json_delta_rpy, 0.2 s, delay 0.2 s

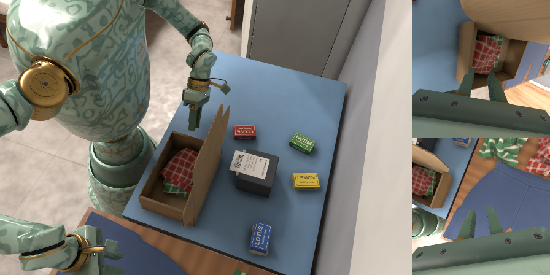R 343 -488 262, 35 23 -91, 57 -82 1, 24. L 333 -1 144, 9 -57 -82, -6 -82 57, 28. Base. Camera 598 -623 1063, -19 53 -83, 94 34 0

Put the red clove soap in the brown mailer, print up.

{"left": {"position": {"x": 0.6, "y": 8.6, "z": 6.2}, "rotation": {"roll": 1.9, "pitch": 0.0, "yaw": -2.8}}}
